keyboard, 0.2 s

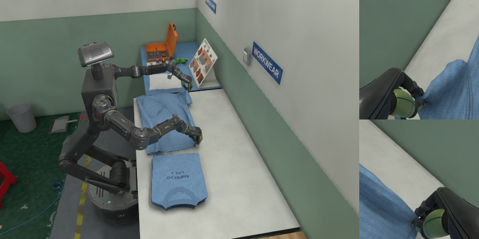R 79 1130 1247, 17 99 3, 96 -17 22, 0, tips 15 37 125, 21 50 126, 2 48 126, -12 47 122, -28 49 110. L 38 1084 1772, 15 99 5, -93 13 33, 0, tips 16 -40 125, 22 -53 126, 7 -51 126, -12 -47 121, -27 -49 109. Base. Camera 1173, -1 61 79, 100 2 0

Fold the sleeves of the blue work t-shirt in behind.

R> a6 r5 s1 i1 l3 L> a18 r15 s4 l2
